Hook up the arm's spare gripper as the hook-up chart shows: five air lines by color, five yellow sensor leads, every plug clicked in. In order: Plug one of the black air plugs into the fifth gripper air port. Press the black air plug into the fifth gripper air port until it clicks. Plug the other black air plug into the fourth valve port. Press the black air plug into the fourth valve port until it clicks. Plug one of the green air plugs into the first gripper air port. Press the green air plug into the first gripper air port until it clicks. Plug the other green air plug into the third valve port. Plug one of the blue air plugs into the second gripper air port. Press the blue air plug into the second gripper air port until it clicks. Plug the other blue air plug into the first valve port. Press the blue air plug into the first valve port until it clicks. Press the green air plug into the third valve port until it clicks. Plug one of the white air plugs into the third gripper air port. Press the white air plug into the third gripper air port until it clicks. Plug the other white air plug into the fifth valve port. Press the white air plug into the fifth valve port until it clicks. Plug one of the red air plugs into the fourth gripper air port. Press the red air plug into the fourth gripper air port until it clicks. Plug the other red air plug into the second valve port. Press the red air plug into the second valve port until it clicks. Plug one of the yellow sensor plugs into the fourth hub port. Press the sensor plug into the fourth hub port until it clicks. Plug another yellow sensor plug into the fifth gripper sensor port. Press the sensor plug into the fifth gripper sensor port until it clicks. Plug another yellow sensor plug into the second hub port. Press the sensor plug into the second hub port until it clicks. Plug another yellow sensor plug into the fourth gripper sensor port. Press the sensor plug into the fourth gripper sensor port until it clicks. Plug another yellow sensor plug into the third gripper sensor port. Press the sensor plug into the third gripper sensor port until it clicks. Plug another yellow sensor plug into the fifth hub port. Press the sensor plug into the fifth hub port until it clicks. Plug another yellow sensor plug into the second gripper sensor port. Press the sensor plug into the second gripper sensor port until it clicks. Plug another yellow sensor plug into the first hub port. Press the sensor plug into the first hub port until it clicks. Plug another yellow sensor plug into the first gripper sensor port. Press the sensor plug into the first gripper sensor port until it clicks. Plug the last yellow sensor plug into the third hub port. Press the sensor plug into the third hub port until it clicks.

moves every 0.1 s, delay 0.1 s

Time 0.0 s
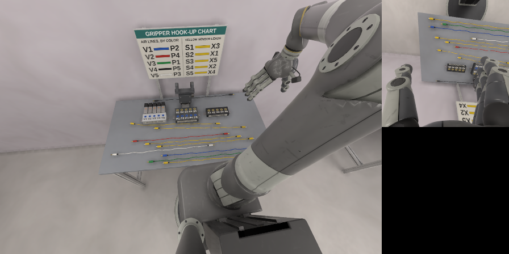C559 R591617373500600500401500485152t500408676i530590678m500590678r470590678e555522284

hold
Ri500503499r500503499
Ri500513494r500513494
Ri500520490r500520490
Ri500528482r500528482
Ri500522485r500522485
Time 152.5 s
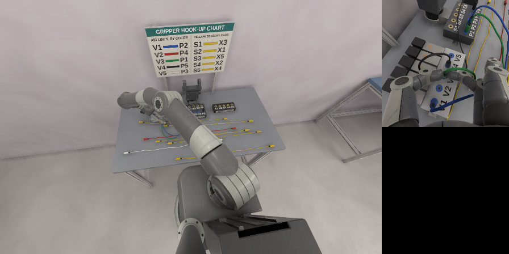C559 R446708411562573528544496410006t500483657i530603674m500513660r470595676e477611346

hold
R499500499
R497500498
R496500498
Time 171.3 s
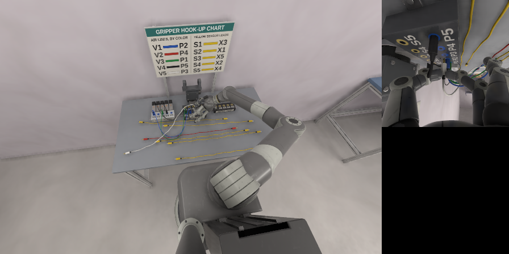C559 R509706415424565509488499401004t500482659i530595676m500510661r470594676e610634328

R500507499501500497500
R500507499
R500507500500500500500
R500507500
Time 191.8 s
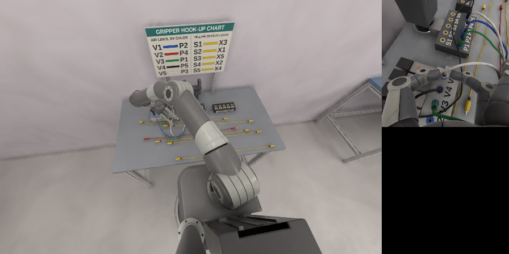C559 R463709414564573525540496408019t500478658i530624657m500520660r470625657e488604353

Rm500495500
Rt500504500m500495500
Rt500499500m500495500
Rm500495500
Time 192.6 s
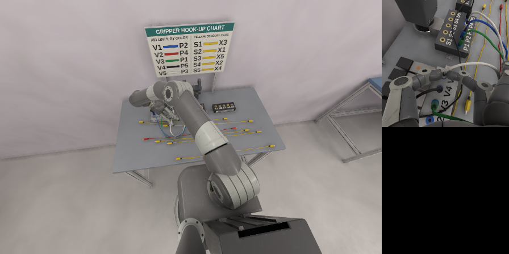C559 R463709414564573525540496408006t500482658i530623658m500512659r470624658e488604353

R501510500i500492506r500492507
R501513499i500492506r500492506
R501513499t500517490i500492505r500492505
Ri500492505r500492505
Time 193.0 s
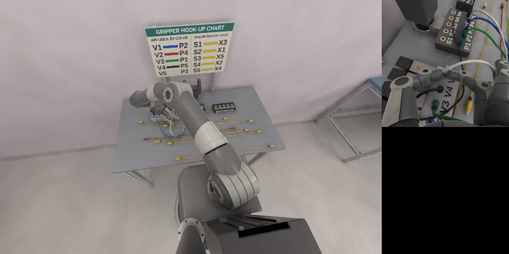C559 R463711414564573525540497408006t500483657i530614665m500513659r470614666e487605353

R500506499i500492505r500493504
R500503499i500492505r500492504
R500500499i500492505r500493504
R500498499t500517490i500491504r500493504
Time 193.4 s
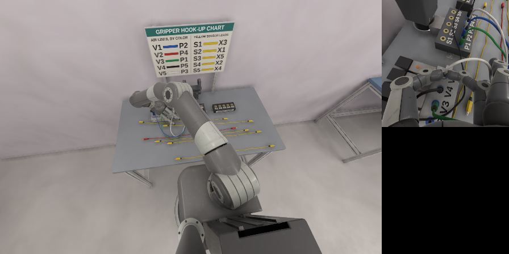C559 R463711414564573525540497408006t500483657i530604671m500512659r470604672e487605353

Ri500493503m500475484r500493503
Rt500515492i500494502m500477486r500496502
Rt500512494i500494503m500482490r500495502
Rt500509495m500486492r500495502
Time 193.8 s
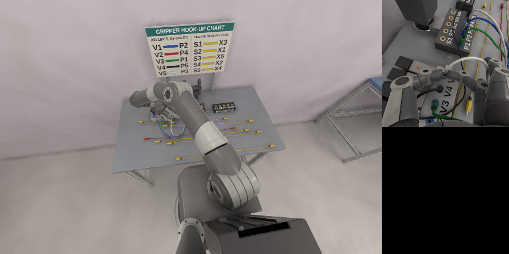C559 R463710414564573525540496408005t500484658i530596676m500512660r470596676e487604353

Rt500509495i500498501m500486492r500497501
Rt500505496i500508496m500492494r500507497
Rt500498499i500520490m500502498r500517491
Rt500492500i500521488m500509500r500528482
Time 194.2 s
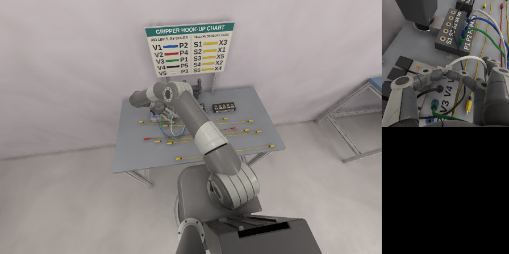C559 R463710414564573525540496408005t500484658i530593677m500512660r470594677e487604353

Rt500491500i500524483m500511500r500523485
Rt500492500i500515489m500510501r500517487
Rt500496500i500511492m500504500
Rt500499500i500505496
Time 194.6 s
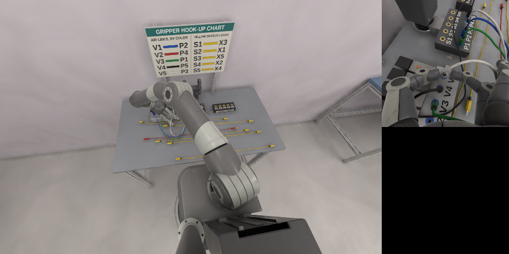C559 R463710414564573525540496408022t500476658i530620661m500522660r470623659e487604353

Rr500505496
R499499500t500501500r500505496
R498498499i500502498
R495496498i500503497e500501500
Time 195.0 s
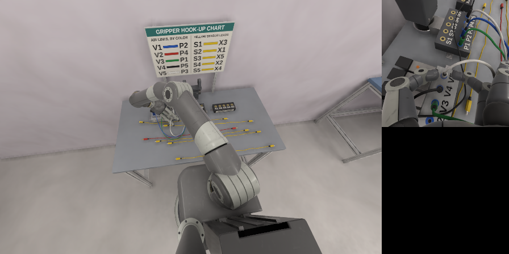C559 R463710414564573525540496408025t500475658i530623659m500523660r470621660e487604352

R491493496
R487488495
R483483494
R481476493
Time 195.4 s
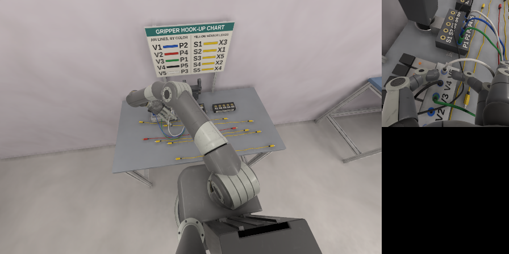C559 R459707412564573525540496408024t500475658i530622659m500523660r470625657e486603351

R482470493
R488465493
R497464493499501500500
R511470493
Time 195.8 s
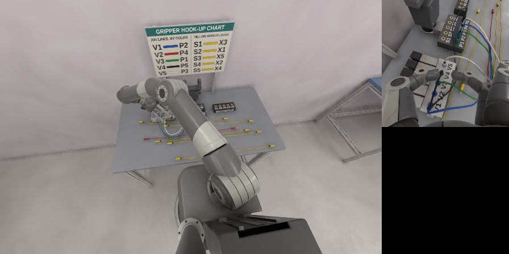C559 R452696409564573525540496408024t500475658i530622659m500523660r470625657e483597348

R526480493499502499500e522472504
R540489492499503499500e531472507
R549497491498504499500e534474507
R553501490498504499500e534477506
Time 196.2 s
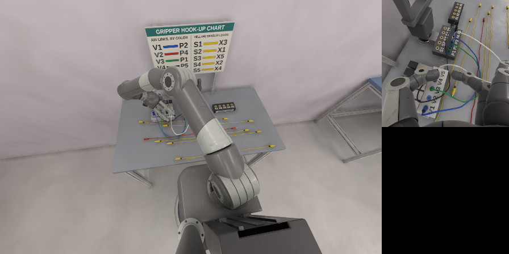C559 R462684406565573523538496408024t500475658i530622659m500523660r470625657e492583349

R554502490498504499500e534478504
R554502490498504500500e534480503
R554502490498504500500e534482502
R554502490498504499500e533483500
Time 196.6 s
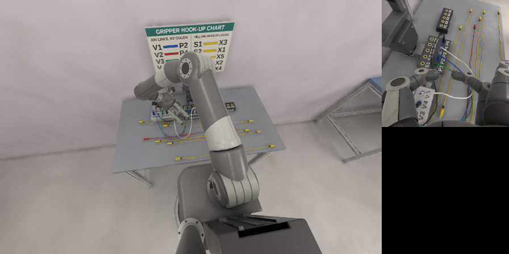C559 R485685401566573518533494406024t500475658i530622659m500523660r470625657e508573351

R553502490499503499500e532485499
R553502490499503499500e532486498
R553502490498504500500e532487497
R554502490498504500500e532488496
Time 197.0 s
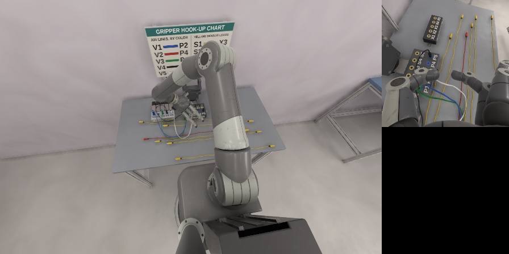C559 R509686397567573514529492405024t500475658i530622659m500523660r470625657e522565351

R554502489498503499500e531489494
R553502489499503499500e530490493
R553502490499503500500e530491493
R553501491498503500500e530491492
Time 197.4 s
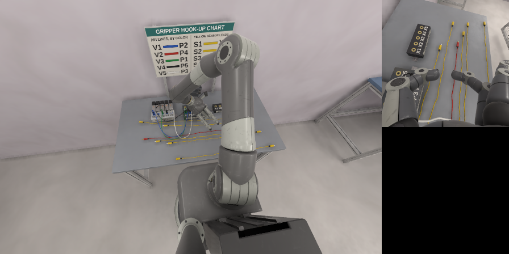C559 R533687392568573509524490403024t500475658i530622659m500523660r470625657e537560348

R553502490498504499500e529494492
R549506490e527498494
R545511491499503500500e525501496
R539518492e522508501
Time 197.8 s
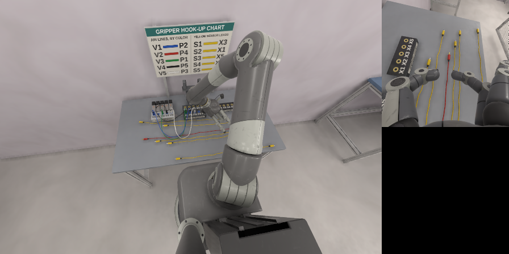C559 R557688388569572505520488403024t500475658i530622659m500523660r470625657e550557345

R533525494500502500500
R527532495500502499500i500504496
R523535496
R519533496e513525511
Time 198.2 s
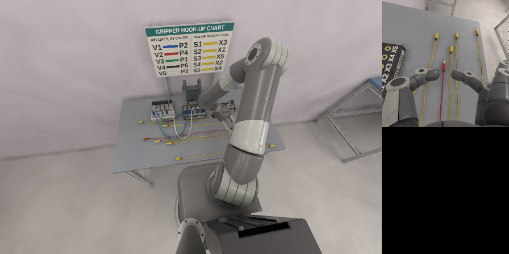C559 R572699385569572501516487402024t500475658i530622659m500523660r470625657e557564348

R516528496500500500500
R512520498
R507512499500500500500
R503506498
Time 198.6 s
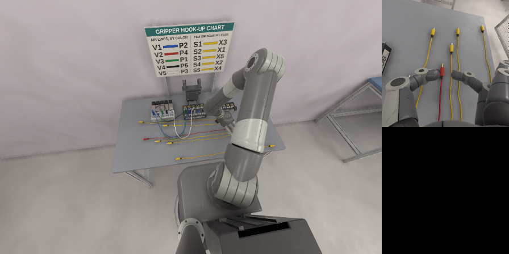C559 R579712383570572501515486402024t500475658i530622659m500523660r470625657e561573352

hold
hold
hold
hold
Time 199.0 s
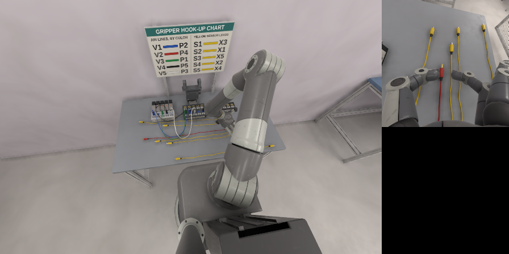C559 R580713383570572501515486402024t500475658i530622659m500523660r470625657e562574352

hold
R500503501
R500506501500501501500
R499511501
R500515501
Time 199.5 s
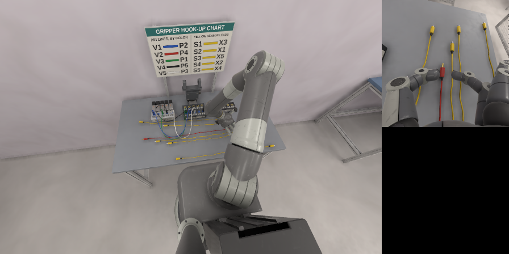C559 R580715383569572500514486402024t500475658i530622659m500523660r470625657e562575353

R500516500e502516506
R499516500
R500513500500501500500
R500509500
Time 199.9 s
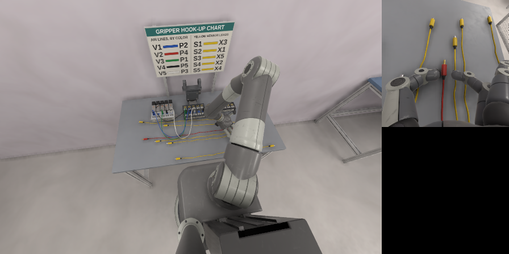C559 R580722383569572500514486402024t500475658i530622659m500523660r470625657e562582356

R500506500
R500504500
hold
hold
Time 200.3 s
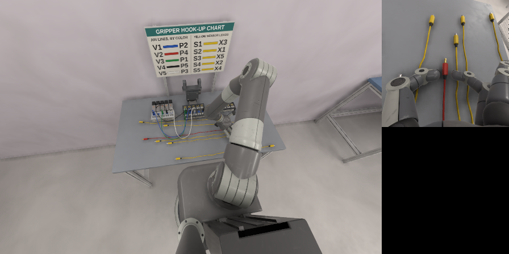C559 R580724384569572500513487402023t500476657i530622659m500523660r470625657e562584357

Rt500503501i500503498m500496500
Rt500504501m500495500
Rm500495500
Rt500503501m500495500
Rt500503501m500495500
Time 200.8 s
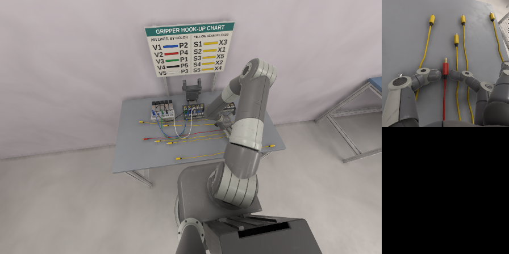C559 R580724384569572500514487402015t500479657i530624657m500518660r470625657e562584357

Rm500495500
Rt500503500m500495500
Rt500504500m500495500
Rt500504500m500499500
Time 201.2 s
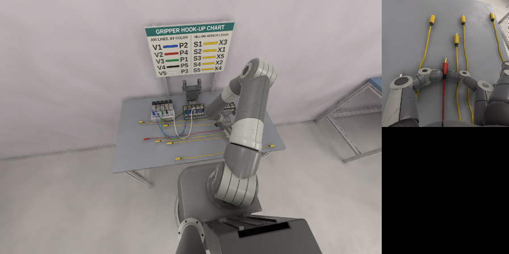C559 R580724384569572500514487402007t500482658i530625657m500513660r470625657e562584357

Rt500502499i500499501m500495498
Ri500496503m500494496r500498502
Rt500502498i500494505m500492496r500497503
Rt500503498i500494505r500496504
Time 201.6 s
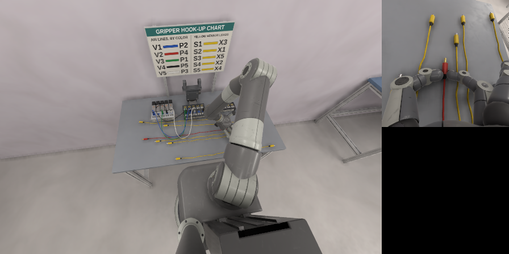C559 R580724384569572500514486402006t500483658i530622659m500513660r470624658e562584357

Rt500504498i500495504m500492496r500496503
Ri500495504m500491496r500497503
R500499499
R500496499t500506498i500496503m500490495r500499501
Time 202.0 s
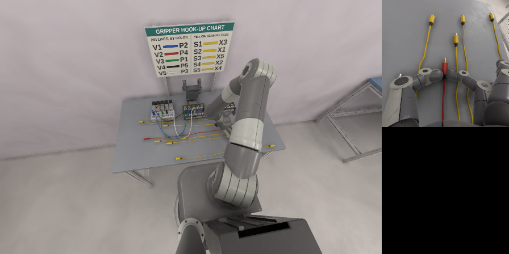C559 R580724383569572499514486402006t500483658i530616664m500512660r470619662e562584357

R500490497500500501500t500507497i500497502m500489494r500498501
R500485493500500502500i500496503m500488494r500498502
R499481485499499503500t500508496i500493505m500487493r500496503e510477487
R498478476498499505500i500492505m500487492r500492506e514472482
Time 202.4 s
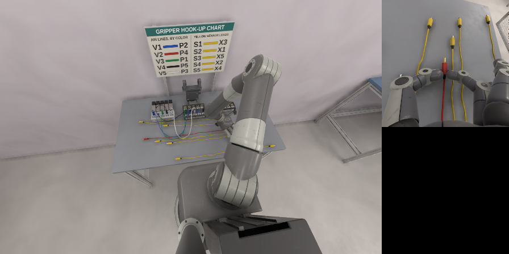C559 R580720381567574499514486402005t500483658i530612667m500511661r470617663e563580355

R498476466498500507500t500509495i500492505m500486491e516466476
R497476460497500508500i500494503m500485491r500493505e517464472
R496477459497499510500t500510495i500495503e517464468
R494478462497499511500t500510494i500497501m500484490r500499501e516465465
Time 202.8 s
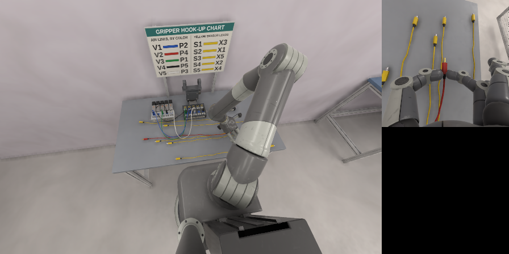C559 R578709366559581498517485403005t500483658i530603672m500511661r470609669e570565345

R490480474496500512500i500499500m500483489r500501499e515471466
R487484489495500513500t500511494i500502499m500482489r500502498
R482488506495499515500t500511493m500482488r500503498
R478490520495499517500t500512493m500481488r500506496
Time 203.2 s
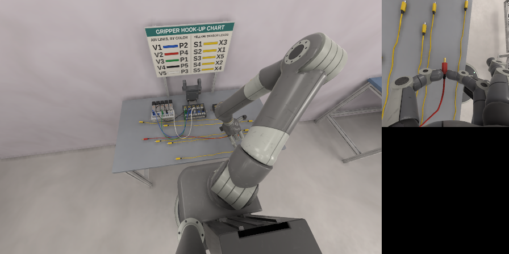C559 R574702356545589495521483404005t500483658i530602673m500511661r470607671e576552330

R475491528495499518500m500480487e523506489
R474493532495498518500e527515494
R474494533495498519500t500513492i500499500m500479486r500501499e527521499
R474493532495499519500e526525502
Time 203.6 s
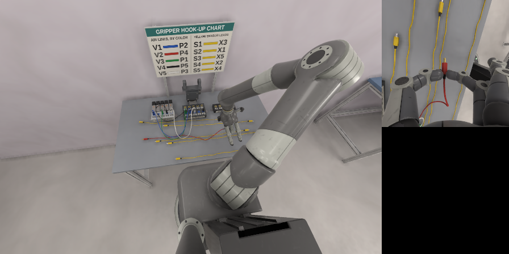C559 R561698368519597487529482406005t500483658i530604672m500511661r470613667e584554325

R474493532495499519500t500514491i500498501m500478485r500499500e524529505
R473494532495499519500i500498501m500477484r500497502e521533509
R473494532496499518500t500515491r500495503e518535511
R474494532496498518500i500498501m500476483r500493504
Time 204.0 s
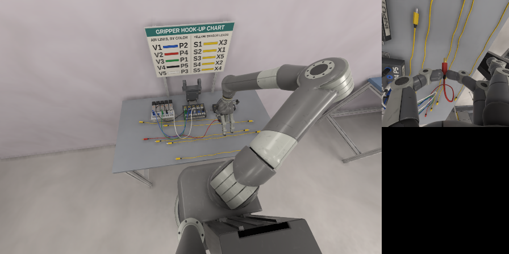C559 R549694382492597479535484408005t500483658i530601673m500511661r470611668e594566328

R474494532496498518500
R474494531495499518500t500516490i500497502m500475482r500494503
R476495528496499517500m500474481r500494503e510550515
R477496526497499515500t500517489i500497502m500473481r500494503e513562512
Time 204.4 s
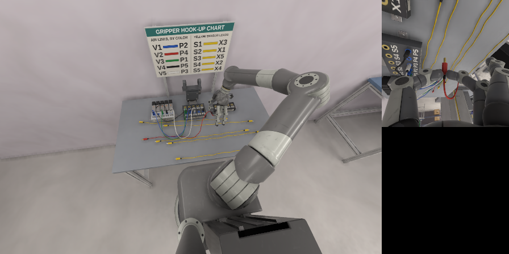C559 R537691395467590472542487410005t500483658i530599674m500512661r470603672e598582335

R479497525496499514500i500497501m500473480r500494503e507568512
R479497525496499514500e499568512
R479500524497500514500e492566512
R481506522497500513500i500499501r500497501e484562512
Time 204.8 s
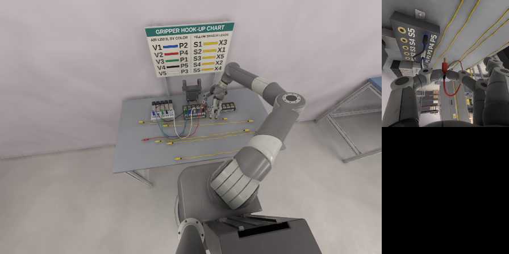C559 R527689407449579466546492412005t500483658i530596676m500511661r470597675e600611340

R483512519497499512500e477556513
R486520516497499510500e475543511
R489525512498500507500e477533509
R492525508499500505500e481526505
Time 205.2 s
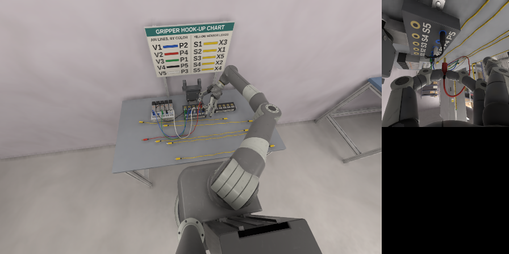C559 R520695414437567461548495413005t500483658i530595676m500511661r470594676e591634346

R494522506499500504500e483518505
R495516504e488513503
R497510502500500501500i500499500m500474482e493509501
R499504501t500515491m500476485r500499501e498503499
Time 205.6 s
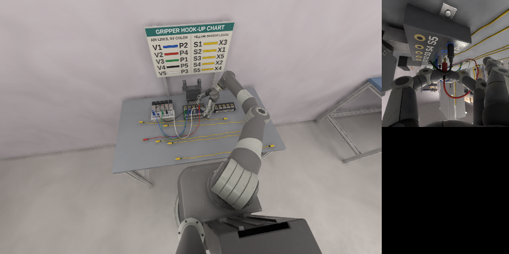C559 R517704417433563460549496413005t500483658i530595677m500511661r470594676e583643349

Rt500512493i500497501m500481489r500496502e500501499
Rt500510495i500497501m500485492r500497501
R500500500i500499500m500485491r500499500
Rr500502499
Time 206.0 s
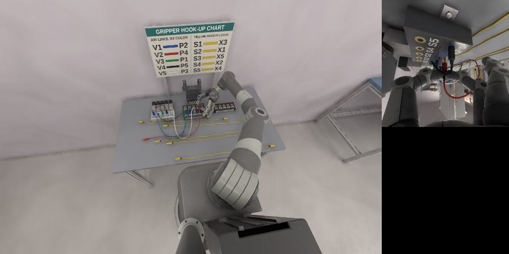C559 R517704417433563460549497413005t500483659i530592677m500511661r470591678e582644349

R500502500501500501500
R500504499i500502499
R501506499501500501500e502501498
R501507500501500501500e501499499
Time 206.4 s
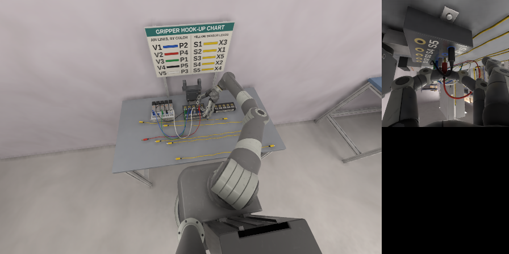C559 R517705417432562461549498413005t500483659i530593677m500511661r470593677e582645349

R501507500
R500507500
R500507500
R500507500t500511494i500501500m500483490r500501500
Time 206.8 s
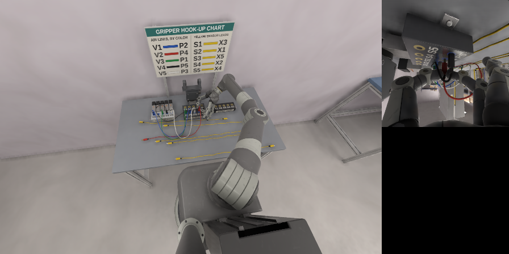C559 R517708417432562461549499413005t500483659i530594676m500511661r470593677e582645349

R500507500t500513492m500481488
R500505500t500514491m500478486
R500505499500500500500t500516490m500476484
Rt500517489m500473482
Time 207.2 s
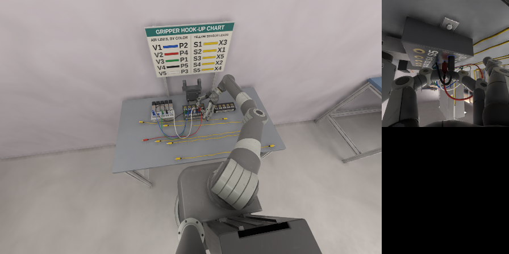C559 R517710417432562461549500413005t500483659i530595676m500511661r470594677e581646349

Rt500519487m500471479
hold
Rt500519488m500472480r500501499
R500502500t500512491i500509496m500481486r500509495
R499500499500500499500t500502497i500520489m500497495r500522487
R498500499501500497500t500495500i500522487m500508499r500522487
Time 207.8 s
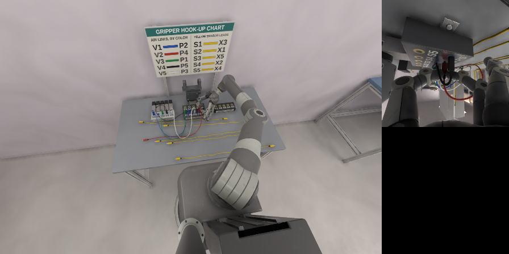C559 R517710417431562462549500413005t500483659i530599675m500511661r470599674e582646349

R498499499502500495500t500494500i500516489m500509499r500516489
R496498498502500493500t500493501i500511491m500510501r500512490e505498498
R496498498502500492500t500494500i500508493m500505501r500509493e505498498
R496498499502500493500m500501500r500506496e504495499
